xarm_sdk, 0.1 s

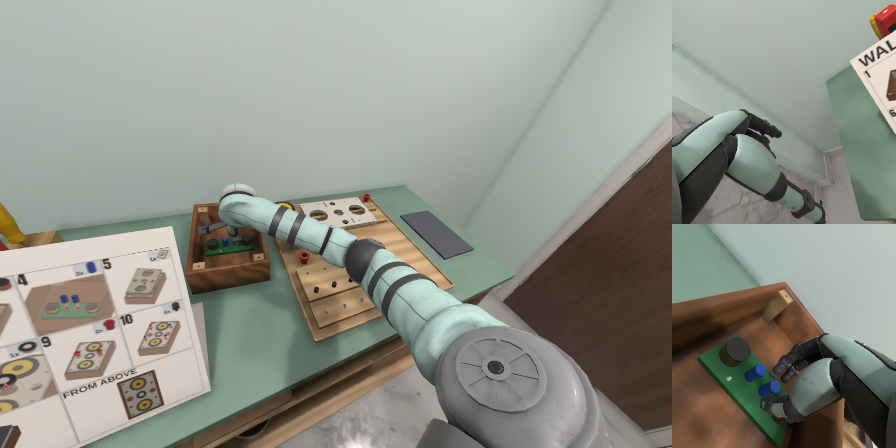R 690 -237 47, 2 -1 -100, 96 -27 2, 26, tips 13 20 104, 20 58 105, 5 59 106. L 480 453 317, 14 3 -99, -97 -20 -14, 61, tips 13 11 103, 13 -89 104, 5 -37 63. Base. Head -43 29. Camera 184 -61 528, 51 -60 -62, -66 -73 16
right.set_servo_cartesian([690.4, -237.0, 47.4, 178.6, 0.4, 74.5])
right.set_gripper_position(274)
right.move_thumb(13.0, 19.9, 104.5)
right.move_index(20.3, 58.1, 105.1)
right.move_middle(5.2, 58.7, 105.6)
left.set_servo_cartesian([480.1, 452.5, 317.2, -172.1, -0.1, -78.2])
left.set_gripper_position(643)
left.move_thumb(12.9, 10.7, 103.2)
left.move_index(13.0, -88.9, 103.9)
left.move_middle(5.0, -36.8, 62.8)
base.move(0.0, 0.0, 0.0)
head.move(-42.9, 28.7)

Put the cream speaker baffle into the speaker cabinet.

right.set_servo_cartesian([690.2, -236.5, 62.8, 178.7, 0.4, 74.5])
right.set_gripper_position(277)
right.move_thumb(13.1, 20.1, 104.5)
right.move_index(20.3, 57.8, 105.1)
right.move_middle(5.2, 59.4, 104.9)
left.set_servo_cartesian([480.3, 452.5, 316.8, -172.1, -0.1, -78.2])
left.set_gripper_position(644)
left.move_thumb(12.7, 10.8, 103.4)
left.move_index(13.7, -88.7, 104.1)
left.move_middle(5.5, -36.2, 62.9)
head.move(-42.8, 28.7)
